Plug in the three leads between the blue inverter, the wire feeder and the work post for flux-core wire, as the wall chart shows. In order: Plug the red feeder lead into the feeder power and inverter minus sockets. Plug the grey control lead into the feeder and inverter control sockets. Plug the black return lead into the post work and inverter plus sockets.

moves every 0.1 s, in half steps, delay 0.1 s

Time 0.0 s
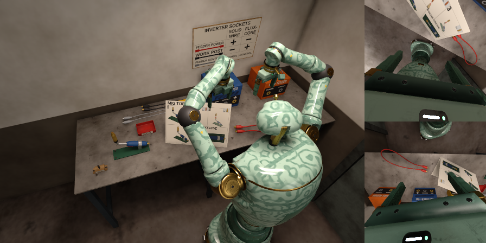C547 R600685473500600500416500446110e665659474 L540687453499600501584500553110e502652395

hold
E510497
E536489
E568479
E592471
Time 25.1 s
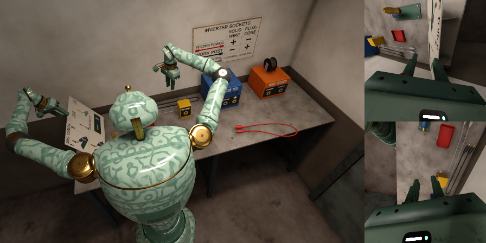C547 R474695492491599494442500582030e541655462 L327715460539591515408538510040e326672383

R465484472494564513500 L554464469487562521500
R470486475496558511500 L554464471489562522500
R477488482497544508500 L554464471493562521500
R485492487498528506500 L552462471495564522500
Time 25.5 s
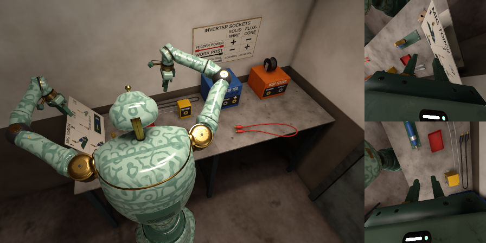C547 R467692487481598497484500599030e541657463 L338708454525596492417526549040e329663387

R492496493499514504500 L551462475499564523500
L552462477501564523500
L552462477503564522500
L551462481508564521500
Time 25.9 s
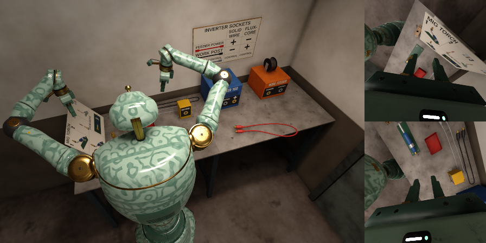C547 R465691486479598498494500600030e542658463 L349700448502599485445513583040e333653386

L546466482508560520500
L543468485510556516500
L533474490507542511500
L521484492506526506500
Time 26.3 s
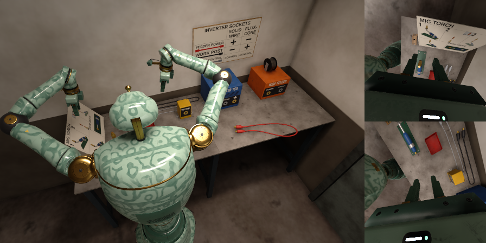C547 R465691485479598498493500600030e542658463 L359693445483598496485502599040e335647384

L512492496503512503500
L503498499500504500500
hold
hold
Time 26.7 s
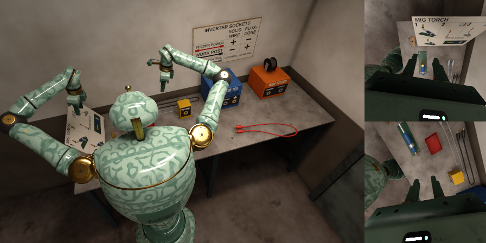C547 R465691486479598498493500600030e542658463 L361691444481598499493500600040e335646383

R501500498
R501508498 L501506498
R500520500e501520504 L500520500e499514502
R499534502e499538508 L499534502e499530504
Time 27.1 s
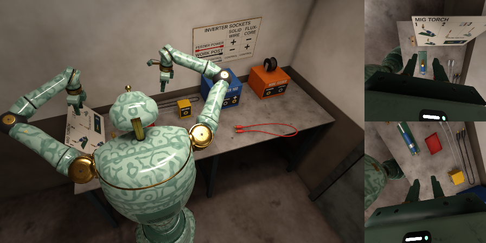C547 R465692485479598498493500600030e542660464 L361693444481598499493500600040e335648383

R501546503e501550511 L499546502e496544505
R501554503e503554511 L499552502e492550506
R500554500e503552511 L500554500e491550508
R501542498e501546511 L501544498e494544506
